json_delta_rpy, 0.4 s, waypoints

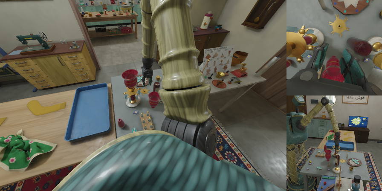R 525 -574 218, 1 -1 -100, -55 -83 0, 46. Base. Head -48 49. Camera 102 -59 816, 44 -48 -76, -74 -67 0

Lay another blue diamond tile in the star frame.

{"arm": {"position": {"x": -75.8, "y": 96.4, "z": 4.2}, "rotation": {"roll": 0.3, "pitch": 0.0, "yaw": -15.1}}, "base": {"forward": 0.1, "left": -0.1, "turn_left": 0.0}}
